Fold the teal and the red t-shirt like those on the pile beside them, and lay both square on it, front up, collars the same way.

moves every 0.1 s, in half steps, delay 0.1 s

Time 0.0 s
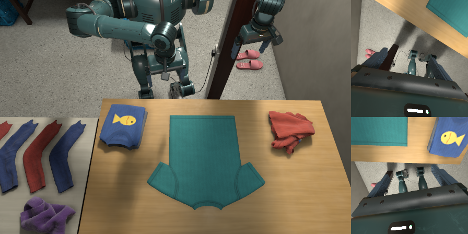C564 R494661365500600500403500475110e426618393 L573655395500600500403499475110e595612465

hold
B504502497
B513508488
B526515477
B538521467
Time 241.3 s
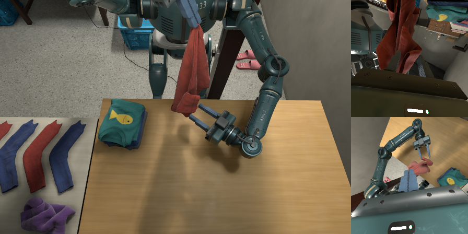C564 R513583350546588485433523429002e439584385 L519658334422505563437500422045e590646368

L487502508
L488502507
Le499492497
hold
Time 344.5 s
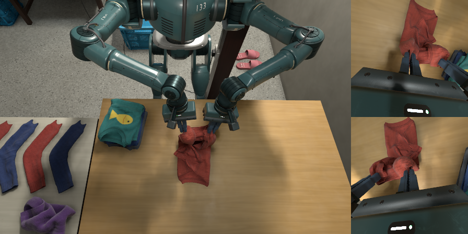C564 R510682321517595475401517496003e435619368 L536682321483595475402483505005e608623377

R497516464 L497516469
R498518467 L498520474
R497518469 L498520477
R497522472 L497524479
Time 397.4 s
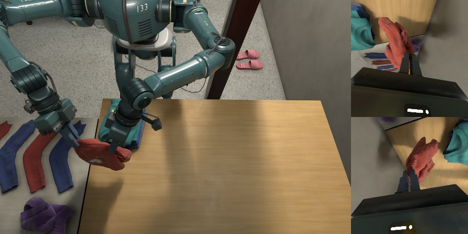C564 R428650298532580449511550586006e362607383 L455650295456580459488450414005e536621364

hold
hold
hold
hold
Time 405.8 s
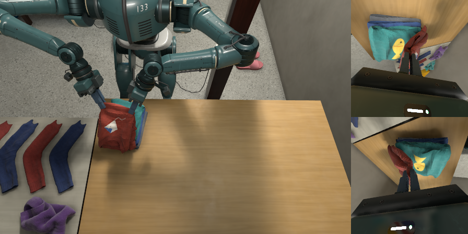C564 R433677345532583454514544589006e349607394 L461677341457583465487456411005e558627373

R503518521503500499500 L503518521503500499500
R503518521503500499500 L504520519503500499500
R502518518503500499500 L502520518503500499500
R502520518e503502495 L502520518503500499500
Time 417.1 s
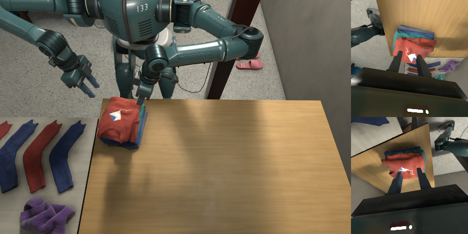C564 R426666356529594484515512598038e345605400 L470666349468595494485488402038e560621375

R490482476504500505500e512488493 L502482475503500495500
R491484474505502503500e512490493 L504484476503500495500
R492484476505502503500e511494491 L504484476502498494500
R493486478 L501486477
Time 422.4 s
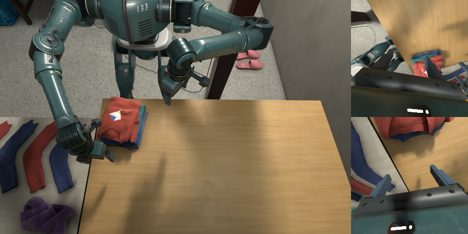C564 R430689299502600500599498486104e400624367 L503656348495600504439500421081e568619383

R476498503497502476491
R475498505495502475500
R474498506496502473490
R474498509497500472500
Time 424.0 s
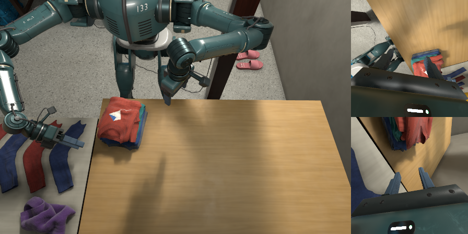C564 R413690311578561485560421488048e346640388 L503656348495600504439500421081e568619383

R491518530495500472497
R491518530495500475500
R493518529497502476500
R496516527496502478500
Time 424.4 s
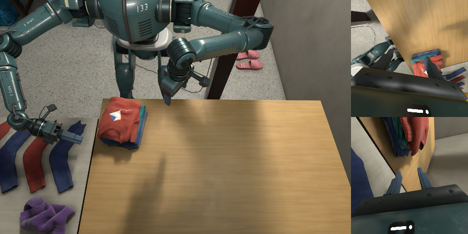C564 R411694318589542482541409492042e340651397 L503656348495600504439500421081e568619383

R499516523496500481500
R500510514498500489500
R499504504499500497497
R500500500500500500497
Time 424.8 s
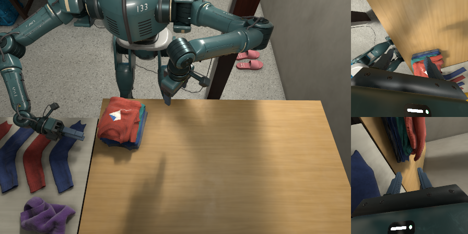C564 R410697322593531480530405494042e339655400 L503656348495600504439500421081e568619383

hold
R500500500
hold
hold
L499502497501494503497e502496504
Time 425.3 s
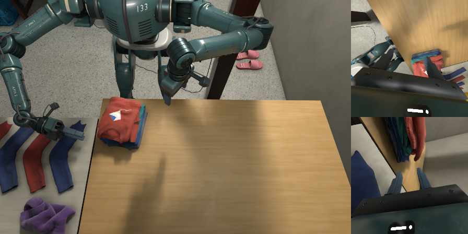C564 R410697322593531480530405494039e339655400 L503656348495600504439500421081e568619383

L498506492503486507500e504498505
L500508490504482508500
L498508489504482508500
L498508489504480508500
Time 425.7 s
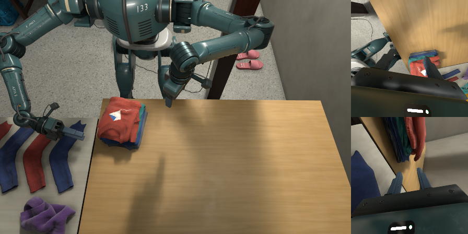C564 R410697322593531480530405494039e339655400 L502658347490599506447500415078e569619384

L496508488506480509496
L496510488506480509500
L496510488506478509500
L495510487506476509500
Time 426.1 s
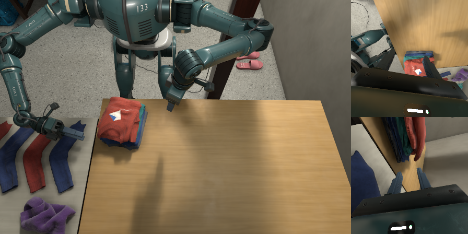C564 R410697322593531480530405494039e339655400 L502659344483598508460500408074e570621384

L495512487506476509496
L493512486508476510500
L495514487508474510500
L493514486507474512500
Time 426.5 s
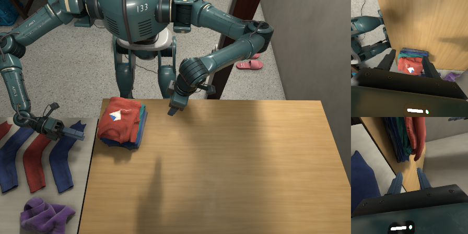C564 R410697322593531480530405494039e339655400 L500662341474596510477504403070e570623384

L493514486507474512496
L493514486507472512500
L493516486507472512500
L491516484507472512500
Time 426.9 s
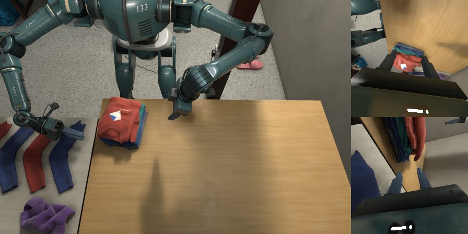C564 R410697322593531480530405494039e339655400 L499665338464593508497508400066e572626385

L491516484508470513495
L491516484508470513500e507504507
L492518487509470511500
L491518489511472512500
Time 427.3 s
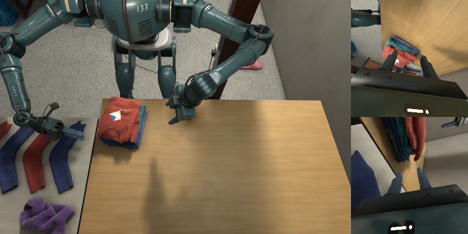C564 R410697322593531480530405494039e339655400 L497669334453588504521516403061e573629386

L491520489515474513497
L491518489520478513500
L488518492524482514500
L486520493524482514500
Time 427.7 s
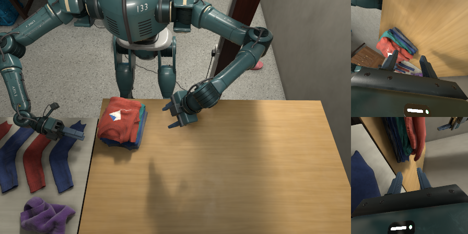C564 R410697322593531480530405494039e339655400 L495673332445583507533530411058e573631386

L486520493524482514497
L487520491523482516500
L487520491523482516500
L486522493524482514500
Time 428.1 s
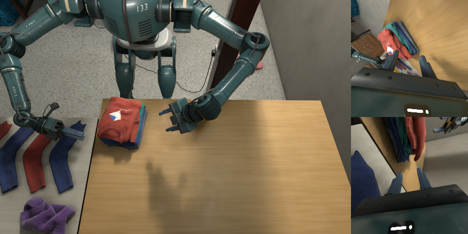C564 R410697322593531480530405494039e339655400 L492677330435575514540549423055e572635384

L485522494524482514497
L484522492524482514500
L484520492523482513500
L483520493523484513500
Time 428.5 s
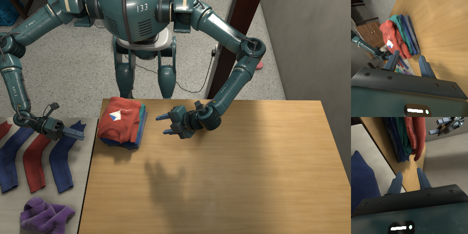C564 R410697322593531480530405494039e339655400 L489682329426564517543567439052e570640382

L485522494523484513500
L486522493521484512500
L485520494521484512497
L485520494520484513500
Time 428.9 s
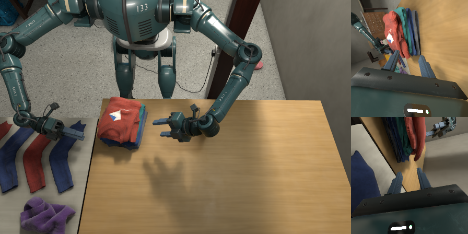C564 R410697322593531480530405494039e339655400 L485686327418554518543579457052e569645381

L485520494518486512500
L485520494518486510500
L485518494518486510500
L486518495518486510500
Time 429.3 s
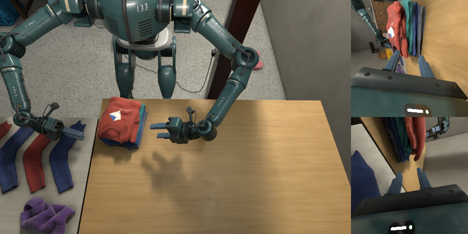C564 R410697322593531480530405494039e339655400 L481691326411544515539589475049e567651381

L486518495517488511497
L486518495515488510500
L488518497514490507500
L489514498514490507500
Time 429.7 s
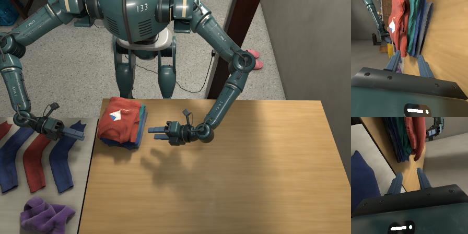C564 R410697322593531480530405494039e339655400 L479694325407536512534593489046e566655381

L491514496513490509500
L495508497
L498504499502498501500
hold
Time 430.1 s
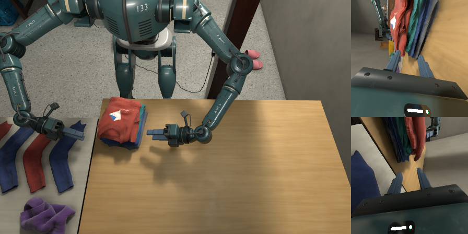C564 R410697322593531480530405494039e339655400 L477696324406531510531595496046e565657381

hold
R504498505501500498503 L496498502
R508496510499500497500 L492496502501500503500
R510494514499500497500 L491494503501502506500
R512494515498498496500 L488494504
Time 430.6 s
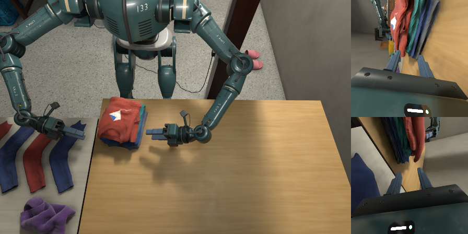C564 R411696323593530480529405494042e338655401 L476696324405531510530595497046e565657381

R512494518499498494500 L487494505499502504500e496496495
R514494519499498494503 L487494505501502506500
R513492521499498494500 L485494504501500506500
R515492520499498494500 L485492504501500506503
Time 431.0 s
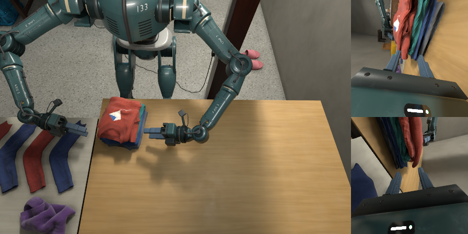C564 R414695326595527481526404495045e337655403 L474695326404527512527596497046e564657380

R515492520499500494500 L484492506501502506500
R515492520499500494503 L484492506501502506500
R513492521499498494500 L487494505501502506500
R514492519499498494500 L487494505501502506500
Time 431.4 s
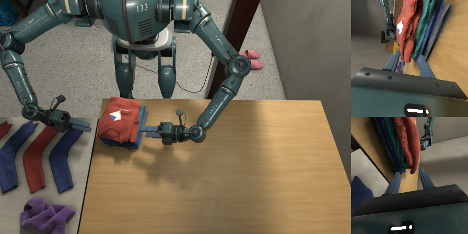C564 R417693331596523481522403496048e335656405 L470693327404523513523597497049e563659379

R512494518501498496500 L487494505501500506500
R512494515501498496500 L488494504499500504500
R512494515 L491494503499502504500
R508496513499500497503 L491496503
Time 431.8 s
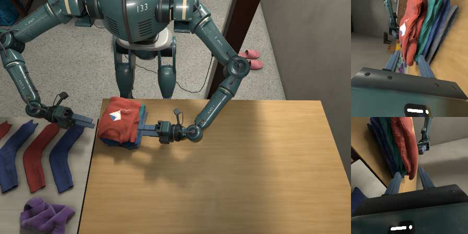C564 R420692335597519483519402496048e335656407 L468692328403519513519598498049e563660379

R504498508 L494498501501500503500
hold
hold
hold
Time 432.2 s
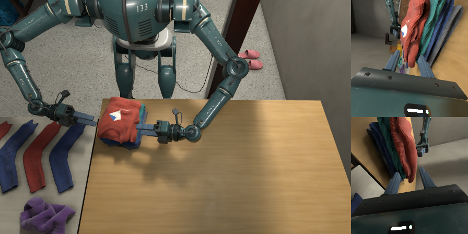C564 R421691336597518483518402496051e334657408 L466691328403517514517598498049e562661379

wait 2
L497500501
L492502502
L489502502
L489502502
L489500502
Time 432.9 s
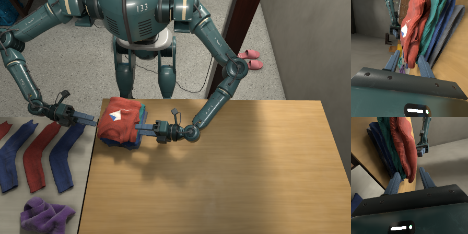C564 R421691336597518483518402496051e334657408 L465691328403517514517598498049e561661379

L487500501
L486500500
L484500502
L484498502
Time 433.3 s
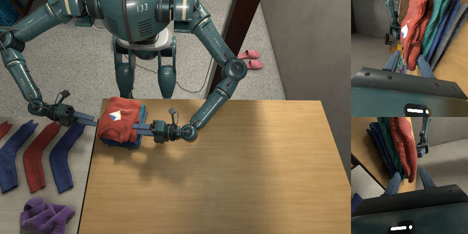C564 R421691336597518483518402496051e334657408 L462692329403517514517598498049e560661378

L484498502
L489496502
L492494502
L494488501
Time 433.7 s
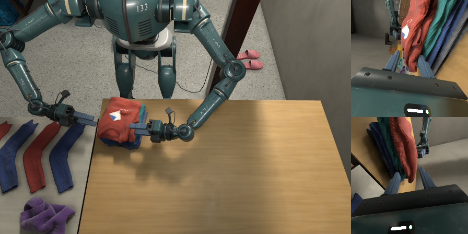C564 R421691336597518483518402496051e334657408 L459691329403517514517598498049e559661377

L494484501
L496484502
L497484501
L497486501
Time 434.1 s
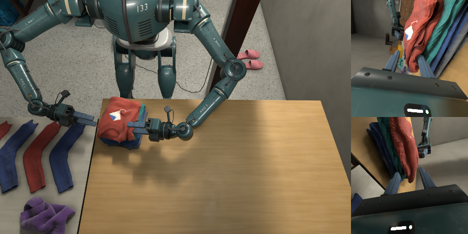C564 R421691336597518483518402496051e334657408 L458688329403517514517598498049e559660377

L497488501
L497488501
L497488501
L499490502
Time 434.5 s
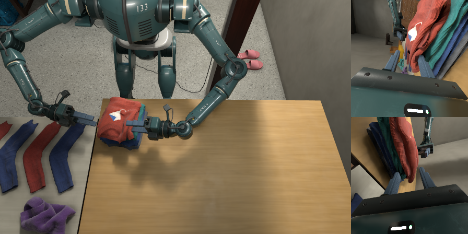C564 R421691336597518483518402496051e334657408 L458685329403517514517598498049e560659377

L499492502
hold
hold
hold
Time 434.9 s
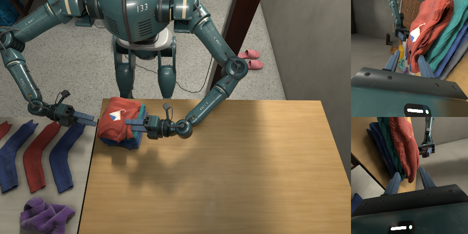C564 R421691336597518483518402496051e334657408 L457684330403517514517598498049e560658377

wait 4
L503498499
L506496499
L507494500
L507494500
L507494500
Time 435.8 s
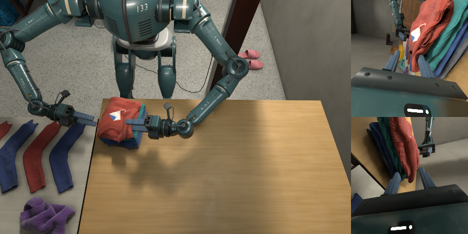C564 R421691336597518483518402496051e334657408 L459683330403517514517598498049e561658377

L508494498
L507496500
L507496500
hold
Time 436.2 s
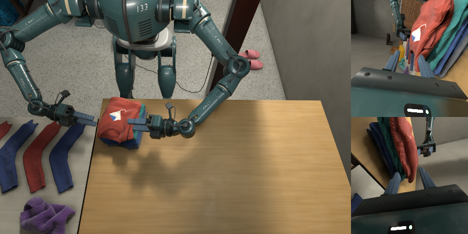C564 R421691336597518483518402496051e334657408 L460682330403517514517598498049e562657378

hold
hold
hold
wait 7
L509502497500502500500
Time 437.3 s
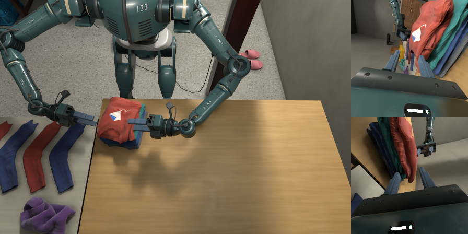C564 R421691336597518483518402496051e334657408 L460682330403517514517598498049e562657378

L517502492499504502500
L522504489501506503500
L523506487501508503500
L520508485501510503500
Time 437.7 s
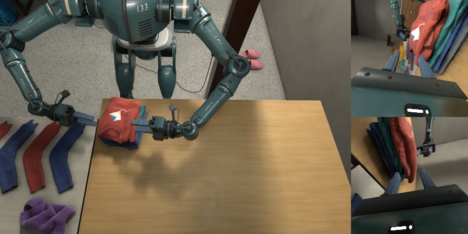C564 R421691336597518483518402496051e334657408 L463682328403516517516599497049e562657378

L517508482501510503500
L511510481
L506512480502504501500
L502514479
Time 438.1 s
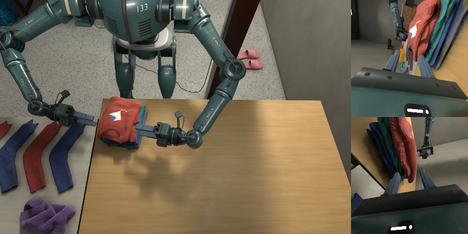C564 R421691336597518483518402496051e334657408 L467684324404515523514599497049e556659374

L498516477
L497518476
L497518476
L497518476
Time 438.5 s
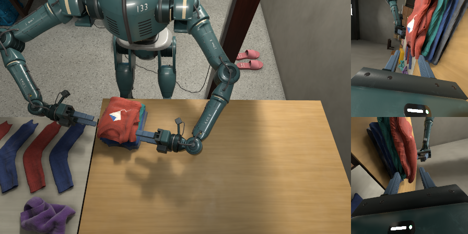C564 R421691336597518483518402496051e334657408 L467687319404514524514599497049e552661372

L497518479
L495518482
L496516485
L497510491
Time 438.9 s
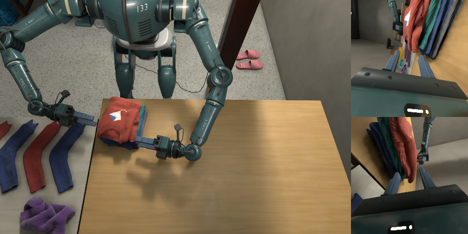C564 R421691336597518483518402496051e334657408 L466691314404514524514599497049e544663369

hold
hold
hold
L498500499
L493500496499498502500
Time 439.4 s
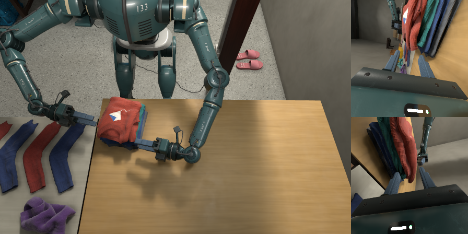C564 R421691336597518483518402496051e334657408 L466692313404514524514599497049e543663369

L490500493499496502500
L490500493499494502500
L490498493502494501500
L490498493502494501500
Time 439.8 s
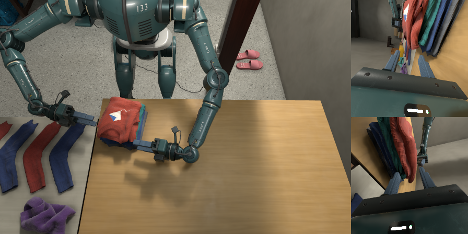C564 R421691336597518483518402496051e334657408 L464692312403513521513599497049e542664369

L487500494499494502500
L489500495499494502500
L489500495
L489500495502496501500
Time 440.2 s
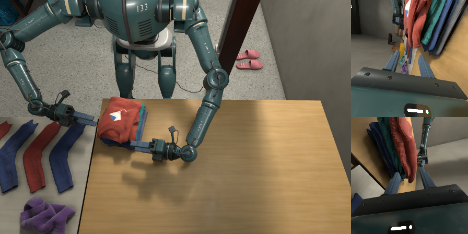C564 R421691336597518483518402496051e334657408 L461692311402512516512599498049e542664369

L489500495501494503500
L488500497499494502500
L488502497500496500500
L489500498500496500500
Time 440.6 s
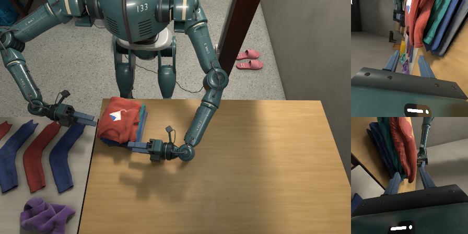C564 R421691336597518483518402496051e334657408 L459692310401511513511599498049e542665369

L489500498500496500500
L488500499
L488500499500498500500
L488500499
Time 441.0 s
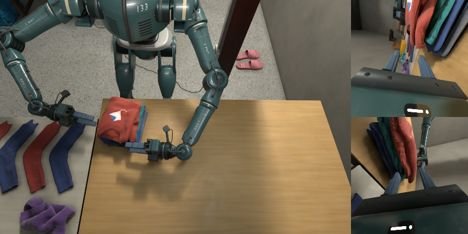C564 R421691336597518483518402496051e334657408 L457692310401511511511599498049e542665369

L488500499
L487500501e493498496
L487500501e493496496
L488500499e493498496
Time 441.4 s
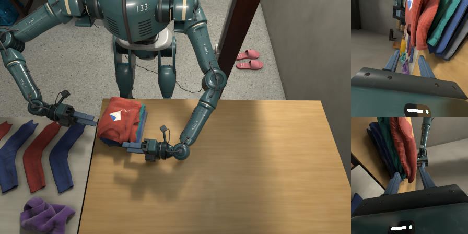C564 R421691336597518483518402496051e334657408 L454692310401511511511599498049e541665369

L488500499e492500497
L490500500e493500496
L490500500
L488502499
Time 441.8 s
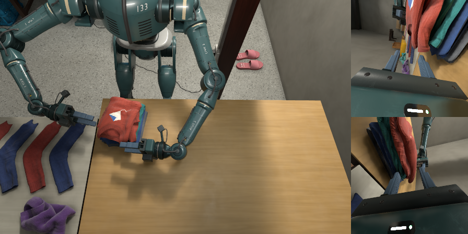C564 R421691336597518483518402497051e334657408 L452692310401511511511599498049e540665368

L488502499
L488500499
L490500500
L487500501
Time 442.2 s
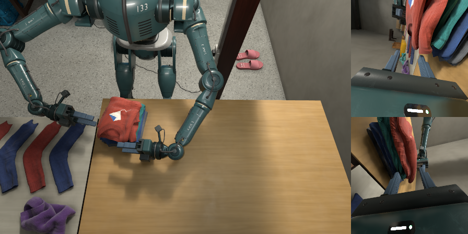C564 R421691336597518483518402496051e334657408 L449692310401511511511599498049e538665368

L487500501
L488500499
L490500500
L489500502
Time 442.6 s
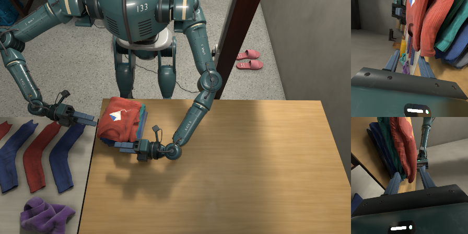C564 R421691336597518483518402496051e334657408 L446692310401511511511599499049e536666367

L487500501
L488500499
L490500500
L489500502
